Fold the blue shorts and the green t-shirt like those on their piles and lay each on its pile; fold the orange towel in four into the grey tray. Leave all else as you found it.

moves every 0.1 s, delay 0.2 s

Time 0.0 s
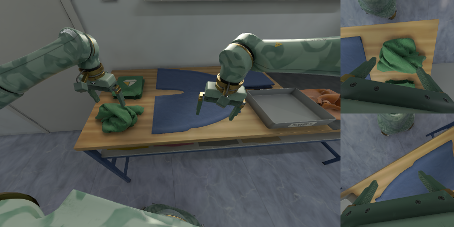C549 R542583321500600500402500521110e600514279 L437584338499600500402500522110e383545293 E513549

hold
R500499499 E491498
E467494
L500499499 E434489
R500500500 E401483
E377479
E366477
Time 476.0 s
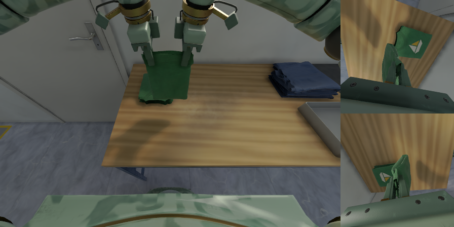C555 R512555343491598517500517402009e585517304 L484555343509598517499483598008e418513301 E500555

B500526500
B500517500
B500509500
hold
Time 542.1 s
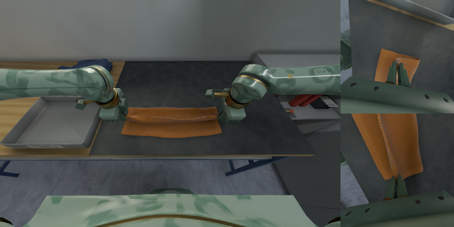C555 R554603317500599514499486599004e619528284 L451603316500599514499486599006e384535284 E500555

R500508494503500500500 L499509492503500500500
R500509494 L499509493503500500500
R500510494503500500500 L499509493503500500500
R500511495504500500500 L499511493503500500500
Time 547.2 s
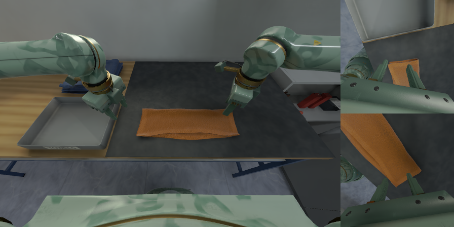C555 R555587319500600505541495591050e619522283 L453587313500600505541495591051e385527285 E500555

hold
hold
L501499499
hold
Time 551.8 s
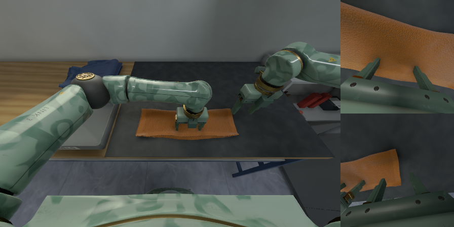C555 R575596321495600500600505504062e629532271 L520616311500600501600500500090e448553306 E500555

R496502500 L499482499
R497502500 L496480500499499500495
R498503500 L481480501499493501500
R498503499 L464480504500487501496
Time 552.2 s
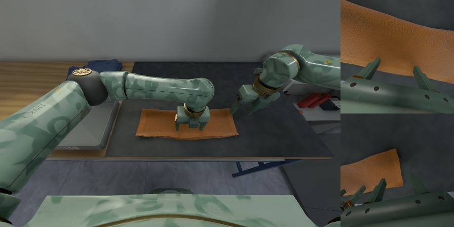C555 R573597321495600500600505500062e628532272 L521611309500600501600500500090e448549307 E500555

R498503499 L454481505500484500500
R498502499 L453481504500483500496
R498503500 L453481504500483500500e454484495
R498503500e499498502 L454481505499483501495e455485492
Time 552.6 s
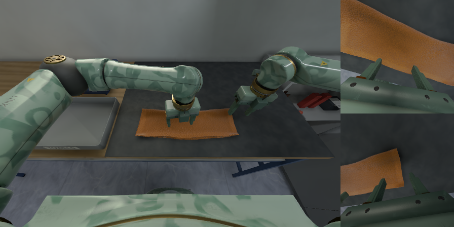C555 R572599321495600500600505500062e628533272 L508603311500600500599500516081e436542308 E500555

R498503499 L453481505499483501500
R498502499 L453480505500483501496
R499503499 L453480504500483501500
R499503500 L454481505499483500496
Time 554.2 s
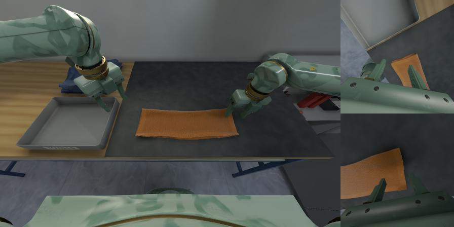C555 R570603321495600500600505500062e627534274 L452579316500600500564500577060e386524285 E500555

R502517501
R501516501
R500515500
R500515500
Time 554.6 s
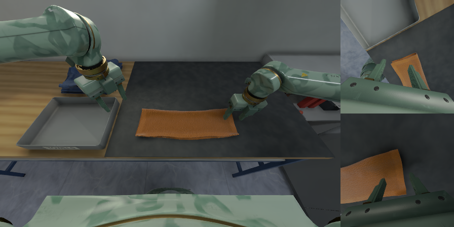C555 R571610321495600500600505500062e627536274 L452579316499600500564500577060e386523285 E500555

R500513500500500500494
R499508500500500501500
R498502499500500501493
R497502499
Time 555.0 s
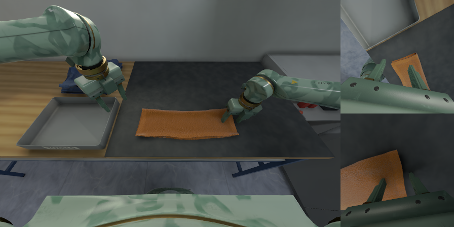C555 R571616321495600500600505500058e626539275 L452579316499600500564500577060e386523285 E500555

R497502499500500501493
R497501499
R498502499500500500490
R497502499500500500500
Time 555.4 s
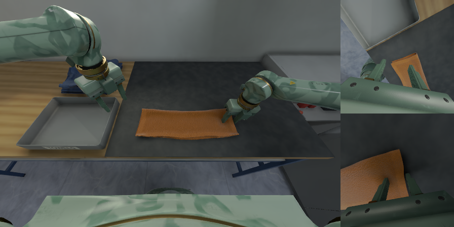C555 R570616322493600500600507501044e626540276 L452579316500600500564500577060e387524285 E500555

R498502499500500501497
R497502499
R497502499500500501493
R496502499
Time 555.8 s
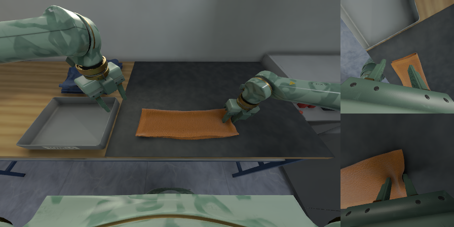C555 R569616322491600500600509501031e626540276 L452579316500600500564500577060e386524285 E500555

R498503499499500500495
R497503499499500501500
R498503499500500501492
R497503499
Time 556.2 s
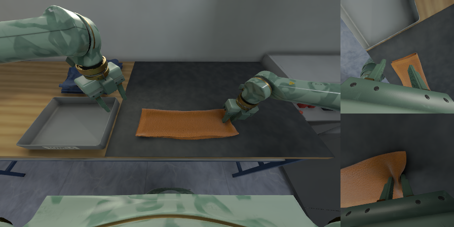C555 R568616322490600500599510501020e626540276 L452579316500600500564500577060e387524285 E500555

R498503499500500500495
R498503499
R498503499500500501495
R498503499500500501495
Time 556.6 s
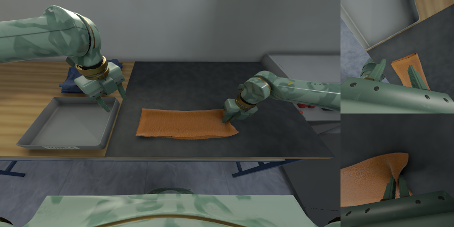C555 R566616322489599500599511501010e625541276 L452579316500600500564500577060e387524285 E500555

hold
hold
R498498499499500499500
R497493499
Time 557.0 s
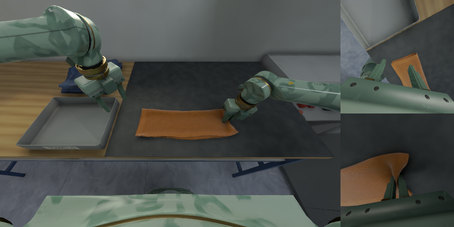C555 R566616322488599500599512500008e625541276 L452579316499600500564500577060e386524285 E500555

R497489499500500498500
R497487499
R497487500500500498500
R498486500
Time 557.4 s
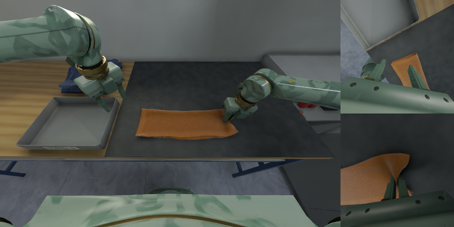C555 R565614321489599500599511500008e625539277 L452579316499600500564500577060e386523285 E500555

R496484500500500498500
R495482499
R494480499500500498500e496488505
R495480499e497487504
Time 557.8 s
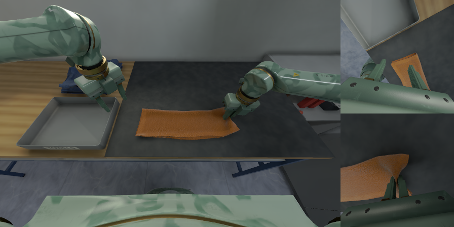C555 R564608321492600500600508500008e624537278 L452579316499600500564500577060e386523285 E500555

R494480499500500499500
R495482499500499498500
R497488500
hold
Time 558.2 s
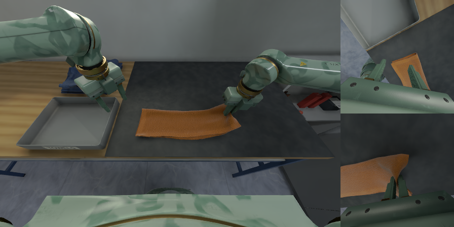C555 R561599321494600500600506500008e623532279 L452579316499600500564500577060e387524285 E500555

hold
hold
hold
R493492499500500499500 L495500499500498500500
R487484499 L491500499500496500500
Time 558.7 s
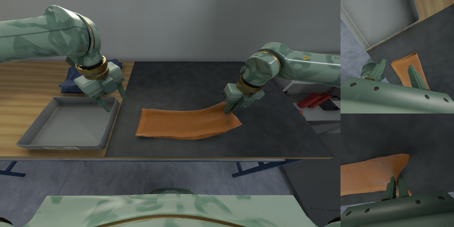C555 R561596321495600500600505501008e622531280 L452579316499600500564500577060e386523285 E500555

R483480499500500498500 L489499500500495499500
R484480499500500498500 L490499500500495500500
R484481499500500498500 L490500499500495500500
R485481500500500498500 L490500499500495500500
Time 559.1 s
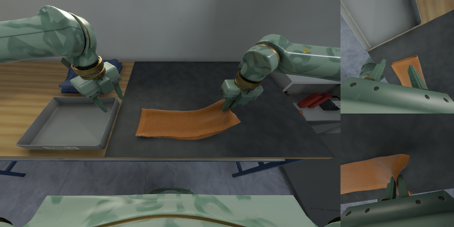C555 R556591321496600500600504501008e620528283 L449579316500600500560500580060e384524283 E500555

R484481499499500498500 L490500499500496500500
R483481499499500498500 L490500500500496500500
R481485499500500498500 L490499500500495500500
R479489499500500498500 L490499500500495500500
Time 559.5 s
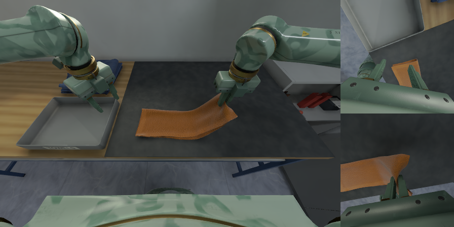C555 R549583321499600500600501500008e614523288 L445579316500600500555500584060e382524280 E500555

R477491499500500498500 L489500499500495500500
R477491499500500498500 L490500499500496500500
R477491499 L490499500500496500500
R477491499500500499500 L490499500500495500500
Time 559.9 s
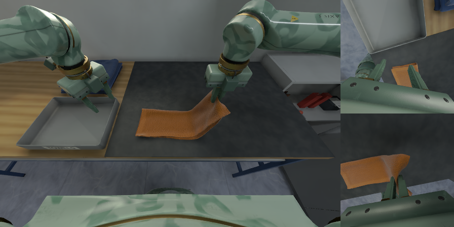C555 R540578321502600500600498500008e606520293 L440579316500600500548500587060e379524277 E500555

R477491499500500498500 L490499500500495500500
R477492500500500498500 L490500499500495500500
R476496499500500498500 L490500499500496501500
R475501499500500497500 L490500499500496501500
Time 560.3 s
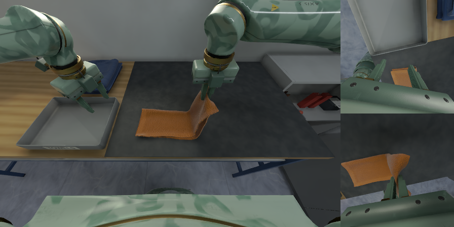C555 R530574321504600500600496500008e597517298 L436579316500600500542500591060e377525274 E500555

R474504499500500497500 L490499500500495500500
R474505499500500497500 L489499500500495500500
R474504499501500497500 L489499500500495500500
R474503499501500497500 L490500499500495500500
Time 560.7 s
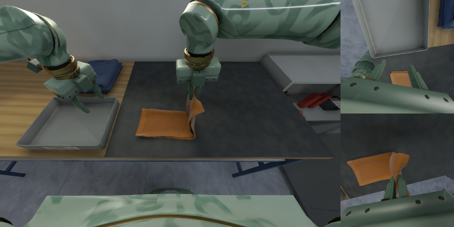C555 R519574321508600499600492500008e585515303 L432579316500600500536500593060e375525271 E500555

R474503499500500497500 L490500499500495500500
R474505499500500497500 L490500500500496500500
R476509499500500497500 L490499500500496500500
R479513500500500497500 L490499499500495500500
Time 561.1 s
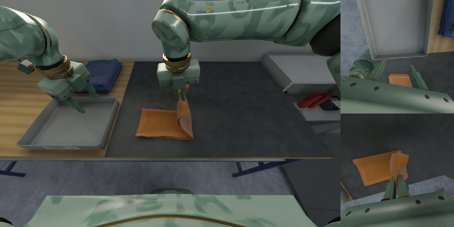C555 R508576320513599500599487500008e572515306 L427579316500600500529500596060e373526268 E500555

R480515500500500497500 L490499499500495500500
R480516499501499497500 L490500500500496500500
R480516499501499497500 L490500500500496500500
R480515499500500497500 L490500499500495500500
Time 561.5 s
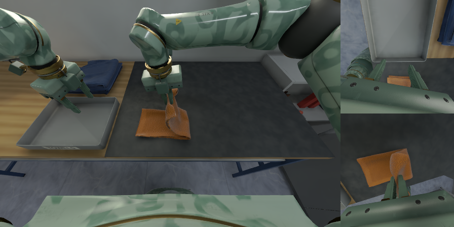C555 R498581320518598499598482500008e560517307 L423579316500600500523500597060e371526265 E500555

R480515499500500497500 L490499499500495500500
R480516499500500497500 L490499500500495500500
R482517499500500497500 L489499500500495500500
R485518499501500497500 L487500500500494501500
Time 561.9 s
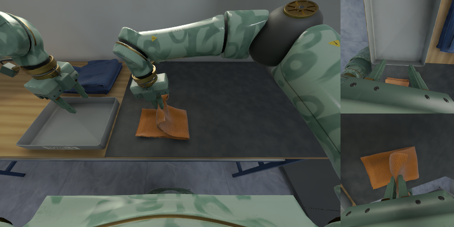C555 R490588320522597500597478501008e548521307 L418579316500600500516500599060e370527262 E500555

R487519499501500497500 L486500499500494501500
R487519499500500497500 L487499499500494500500
R487518499500500497500 L487499500500494500500
R488517499500500497500 L487499500500494500500
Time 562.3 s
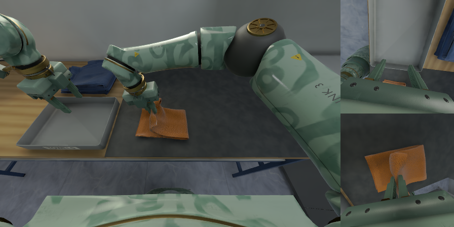C555 R483596320527596500596473501008e537526305 L413579316500600500508500600060e368528259 E500555

R492511499 L492500499501496500500
hold
hold
L501499500
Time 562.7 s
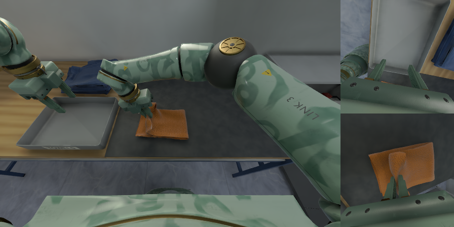C555 R478603319531595499595469501008e529531302 L408579316500600500500500600060e367529256 E500555

hold
hold
R498504500501500501500
R495509499500500502500
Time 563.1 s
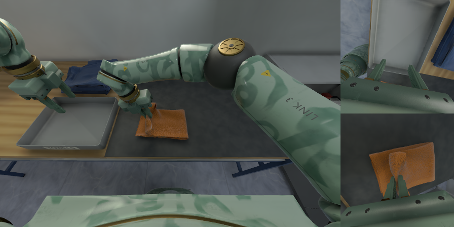C555 R478603319531595500595469501008e529531302 L408579316500600500500500600060e367529256 E500555

R494511499500500503500
R494511499500500503500
R494511499500500503500
R494511499500500503500
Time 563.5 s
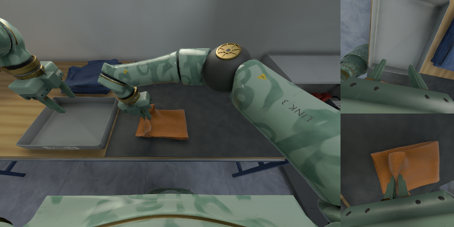C555 R476606319528596500596472501008e529534302 L408579316500600500500500600060e367529256 E500555

R496507499
hold
hold
R500499500500500501500
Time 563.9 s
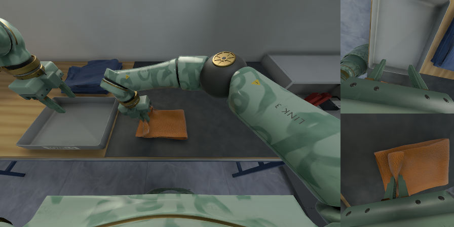C555 R474610319525597500597475500008e528537302 L408579316500600500500500600060e367529256 E500555

hold
hold
R498500499500500502505
R495499499500500503519
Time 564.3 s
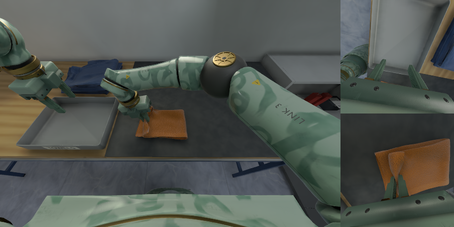C555 R474610319524597500597476501008e528537302 L408579316500600500500500600060e367529256 E500555

R493499500500500504500
R493499500500500505513
R494499500501500505500
R494499500501500504513
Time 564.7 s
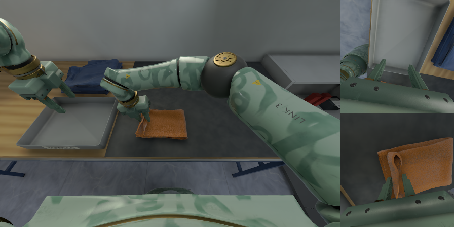C555 R472610319521598500598479501027e529538302 L408579316500600500500500600060e367529256 E500555

R493499500500500504500
R493499499500500504513
R494499499500500504500
R494499499500500504500
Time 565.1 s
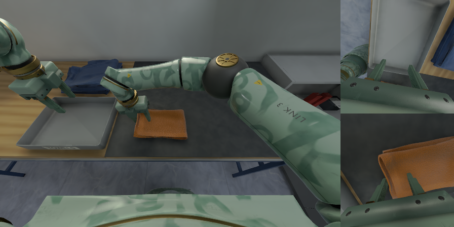C555 R469610319514599500599486500053e530538302 L408579316500600500500500600060e367529256 E500555

R496499500500500503500
hold
hold
hold
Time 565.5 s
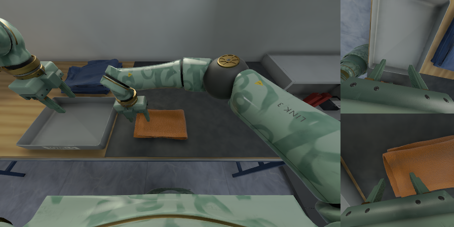C555 R467610319509600500600491500066e531539303 L408579316500600500500500600060e367529256 E500555

hold
hold
hold
R501500499
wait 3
R510481500500505505500 L508499499
R520465499500510509500 L516500499500500500503
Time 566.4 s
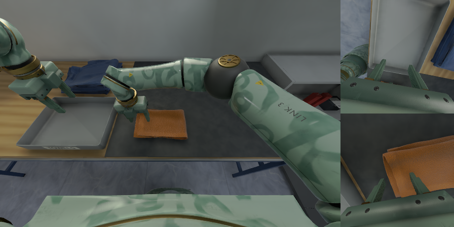C555 R467610319509600500600491501066e531539303 L408579316500600500500500600060e367529256 E500555

R525470497501514507500 L523501499
R524486494501516503500 L524502497
R521494493500517500500 L523504496
R521495493500517500500 L524504496
